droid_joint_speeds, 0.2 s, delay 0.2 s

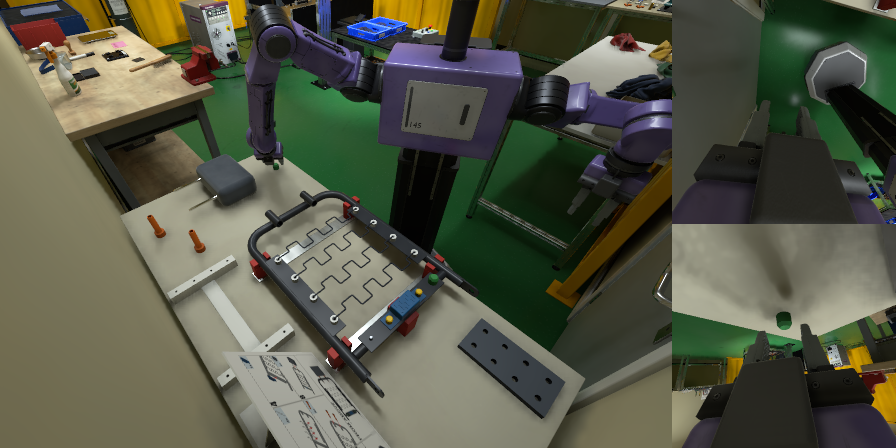R joints 135 28 -50 125 -35 -26 -27, 101 -561 49, -54 -19 -82, 33 -94 0, 47. L joints 147 96 52 134 -29 -137 63, 341 350 251, 0 0 -100, -50 -87 0, 40. Torso joints 756. Base. Camera 979 -17 750, -65 -22 -73, -31 95 -2

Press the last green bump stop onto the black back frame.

[-0.05, 0.03, 0.01, -0.02, -0.02, 0.04, 0.01, 0.50, 0.00, 0.00, 0.00, 0.00, 0.00, 0.00, 0.00, 0.58, 0.000, 0.000, 0.000, 0.00]
